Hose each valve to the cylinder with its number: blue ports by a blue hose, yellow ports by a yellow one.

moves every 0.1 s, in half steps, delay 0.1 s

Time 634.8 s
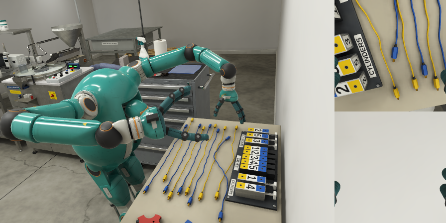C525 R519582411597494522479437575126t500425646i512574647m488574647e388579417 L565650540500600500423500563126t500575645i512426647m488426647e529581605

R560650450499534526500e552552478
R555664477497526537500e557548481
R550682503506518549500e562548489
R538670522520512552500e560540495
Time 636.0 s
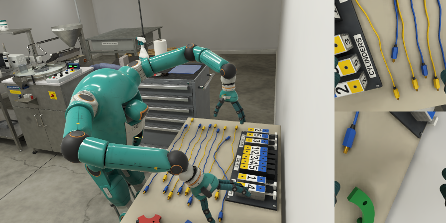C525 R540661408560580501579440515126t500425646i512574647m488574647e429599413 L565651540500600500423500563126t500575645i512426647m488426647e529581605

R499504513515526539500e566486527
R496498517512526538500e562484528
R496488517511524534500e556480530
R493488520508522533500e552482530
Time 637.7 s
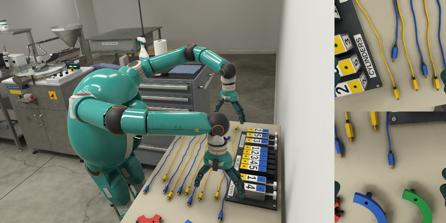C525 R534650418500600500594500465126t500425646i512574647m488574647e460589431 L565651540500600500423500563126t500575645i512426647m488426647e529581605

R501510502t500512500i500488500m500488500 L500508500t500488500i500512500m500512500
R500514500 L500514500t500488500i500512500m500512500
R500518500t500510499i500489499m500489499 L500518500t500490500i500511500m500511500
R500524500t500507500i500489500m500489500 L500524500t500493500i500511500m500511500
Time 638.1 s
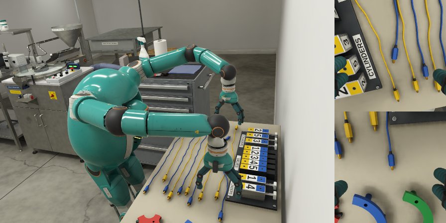C525 R534653419500600500594500465109t500436646i512562647m488562647e460589431 L565653540500600500423500563109t500564646i512438647m488438647e529582605

R500528500t500506500i500489500m500489500 L500528500t500495500i500511500m500511500
R502528499t500505500i500488500m500488500 L500528500t500495500i500511500m500511500
R502526499t500506500i500489499m500489499 L502526499t500494500i500511499m500511499
R500524500t500507500i500495500m500495500 L500524500t500493500i500504500m500504500
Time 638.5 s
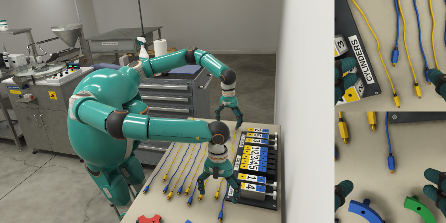C525 R534659419500600500594500466088t500444646i512549647m488549647e460592430 L565658540500600500423500563089t500557646i512450647m488450647e530585605

R500520500t500508500i500495499m500495499 L500520500501498502500t500492499i500505499m500505499
R500516500t500509499 L500514500t500491499i500503499m500503499
R500512500t500501500i500495499m500495499e501500502 L500512500500500500500t500499500i500504500m500504500
Rt500513499i500486498m500486498e501496502 Lt500486500i500514498m500514498
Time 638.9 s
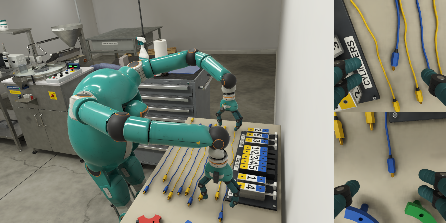C525 R534662419500600500594500466075t500451646i512544646m488544646e461595430 L565662540499600500422499563076t500549645i512456646m488456646e530587604

R500500500t500503500i500500499m500500499 Lt500498500i500501500m500501500
Rt500506500i500497500m500497500 Lt500498499
Rt500497499i500507501m500507501 Lt500503498
Rt500500495i500500494m500500494 Lt500498495i500501494m500501494
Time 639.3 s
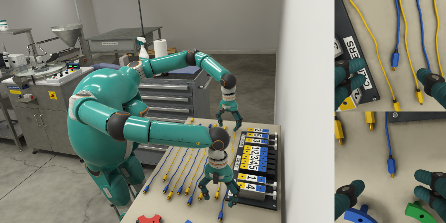C525 R534663419500600500594500466063t500458645i512538645m488538645e461594431 L565663540500600500422500563067t500544645i512459646m488459646e530587604

R501508502500498500500t500505491i500492486m500492486 L501508502t500493491i500510485m500510485
R501514502498498501500t500510486 L499514503501502497500t500489486i500510486m500510486
R501520502498498501500t500511488i500490491m500490491 L497520503t500489488i500510490m500510490
R503520503496498501500t500508492i500491496m500491496 L498520501501502497500i500509496m500509496
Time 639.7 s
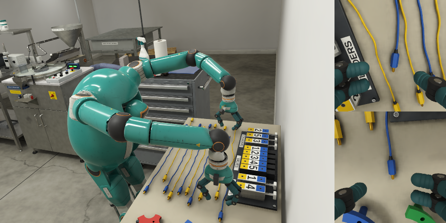C525 R534665419500600499594500467049t500465635i512531633m488531633e461595431 L565665541501600501423500564049t500535634i512469633m488469633e530588604

R503522503496498501500i500491499m500491499 L499522503504502499500t500496497i500510499m500510499
R503520503498498501500t500503499i500494499m500494499 L497520503504502499500t500497500i500505500m500505500
R501520502498498501500t500505500i500495500m500495500 L497520503503502497500t500495500i500505500m500505500
R501520502496498501500t500508501i500496500m500496500 L496522501t500492501i500503500m500503500
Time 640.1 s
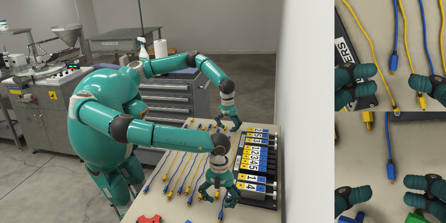C525 R535670420499600497595500468034t500471629i512522631m488522631e462597431 L565670541502600503424500565034t500529629i512477631m488477631e530590604

R501522502496498501500t500505500i500497500m500497500 L496522501502502499500t500494500i500503500m500503500
R503520503496496501500t500504500 L499522503502504499500
R503520503t500498500 L499520503503504497500i500501500m500501500
R501520502497498499500t500501499i500497499m500497499 L497520503t500499499i500503499m500503499
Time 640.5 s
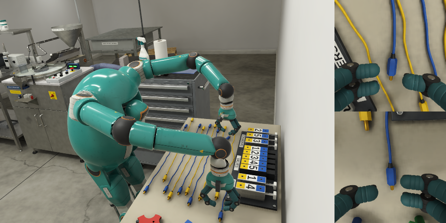C525 R535674420498600495595500470024t500478629i512519631m488519631e463599432 L564674542503600504425500566025t500522630i512480631m488480631e531592603

R501520502496498500500t500502500i500500501m500500501 L497520503501502497500t500499500i500501500m500501500
R501522502496498501500t500504499i500498499m500498499 L497522503503502497500t500498499i500503499m500503499
R501524504t500502500i500501500m500501500 L498522501t500499500i500499500m500499500
R501524502498498501500i500501500m500501500 L498522501
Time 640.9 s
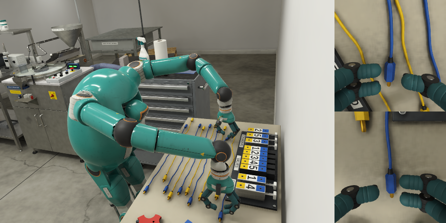C525 R535679420498600493596500471021t500479629i512518630m488518630e464602433 L564679543506600506426500568022t500521629i512482630m488482630e531594603

R502522499t500500501 L500524500e500506494
R500524500 L500526500
R500524500 L500522500
R500522500 L501522502
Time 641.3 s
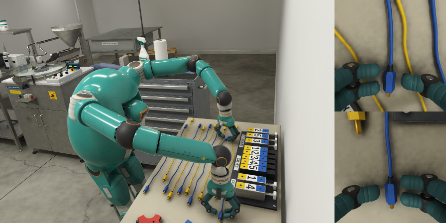C525 R535684421498600492596500472022t500480630i512519631m488519631e465605434 L563684542506600506426500568023t500521629i512481630m488481630e531596601

R500512500 Lt500500501
L500512500
Li500500501
Ri500501502 Lt500500502
L502510499t500501503
R500512500
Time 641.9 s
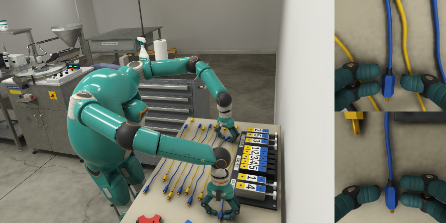C525 R536685421498600492596499472021t500480629i512519629m488519631e465606435 L563685543506600506426500567022t500520628i512481630m488481630e531597601

R500514500t500499502i500501503 Li500499502
Lt500501504
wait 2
Rt500504501i500497502m500495500 Lt500496501i500505500m500504500
hold
Ri500496501m500495500 Lt500501500m500504500
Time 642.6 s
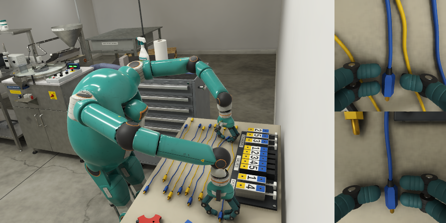C525 R536685421499600492596499472019t500482628i512518629m488517631e465606435 L563685543505600506426500567019t500519629i512483630m488482630e531597601

Rt500502501i500497501m500495500 Li500504501m500505501
Rt500502501i500497501m500495500 Li500504501
Ri500497502 Li500504501m500505500
Rt500497501i500497502m500501500 Li500504501m500505500
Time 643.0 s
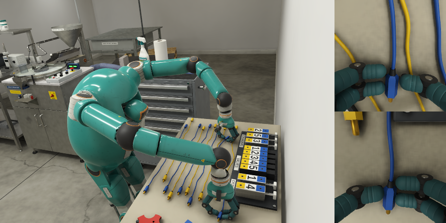C525 R536685421498600492596499472011t500485628i512514629m488512630e465606435 L564685542506600506426500567015t500519628i512488629m488487631e531597601

Ri500497502 Li500504501m500505500
Ri500497501 Lm500505500
Ri500497502 Li500504501m500499500
Ri500497502
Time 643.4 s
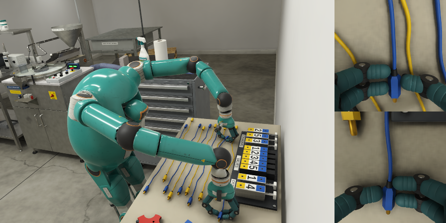C525 R536685421499600492596499472011t500483628i512510629m488513630e466606435 L564685542506600506426500567011t500520628i512492629m488492631e531597601

Rt500503500i500500501m500498499 Li500504501m500498500
Rt500512495i500494497m500491495 Lt500494499i500501499m500505498
Rt500519489i500488493m500485491 Lt500486494i500507496m500512494
Rt500520487i500485492m500483490 Lt500478488i500513491m500518489
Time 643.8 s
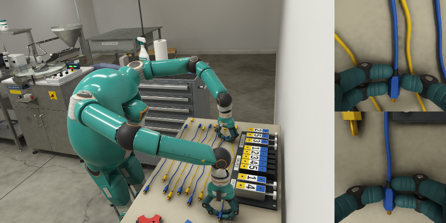C525 R536685421499600492596499472009t500485627i512509628m488512629e465606435 L564685542506600506426501567010t500520628i512495629m488490631e531597601

Rt500519488 Lt500478486i500516490m500519488
Lt500479487
Rm500483491 Lt500479487
R499506498t500519488i500485492 L501504502i500516490m500519488
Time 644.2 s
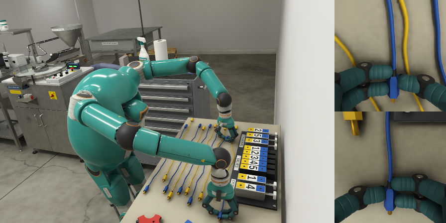C525 R536685421499600492596499472006t500487627i512509628m488512629e465606435 L563685542506600506426500567006t500516628i512494629m488492630e531597601

R499498498 L501494502
R500488500e500484500 L500486500t500481489i500515491m500518490
R501478502t500519487i500483491m500482490 L499476498t500483490i500514492m500517491
R500472506t500518488i500484492 L496472495
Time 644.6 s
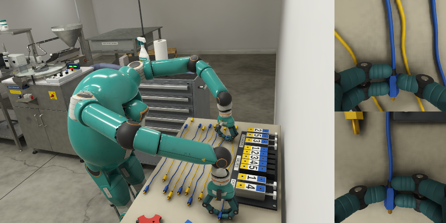C525 R536683421498600492596500472005t500488628i512509629m488512630e465605434 L564683542506600506426500567005t500515629i512494630m488492631e531596602

R500476511t500516490i500486493m500484492 L493476492t500482489i500515491m500517490
R502476512t500515491i500487493m500486492 L490476491
R504478511 L491478493t500481487i500516489m500518489
R501484508t500516490i500486492m500485492 L493486494
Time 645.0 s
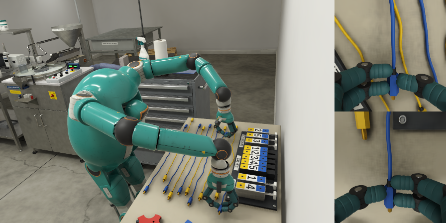C525 R536678422498600492596500472005t500487629i512509630m488511630e465601434 L562677541506600506426501567005t500515629i512494631m488493631e531593602

Rt500517489i500486491 L497494497t500480486i500517488m500519488
hold
Rt500518488i500485491m500484491 Lt500479485i500518488m500519487
hold
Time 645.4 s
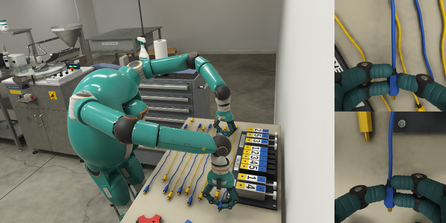C525 R536676423498600492596500472005t500488629i512509631m488511630e465599434 L562675540506600506426500567004t500515629i512494631m488493632e531592602

Rt500519487i500484490m500483490 Lt500478484i500519487m500520486
hold
R501504502t500520486i500483489m500482489 L500506500t500477483i500519486m500521486
R501506502
hold
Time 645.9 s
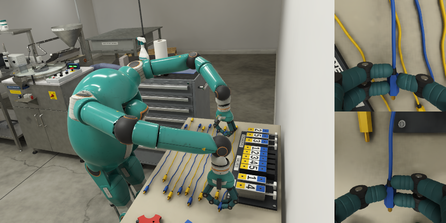C525 R536676423498600492596500472005t500488629i512509631m488511631e465600434 L562675540506600506426500567004t500515630i512495631m488493632e531592602

Rt500521484i500482488m500481488
Rt500518487i500484490m500483490
R500500500502500499500t500516490i500486492m500485492 L501500502
R500494500504502494500 L503492501492496501500
R499488498508504488500t500516489i500486491 L506484500484490502500
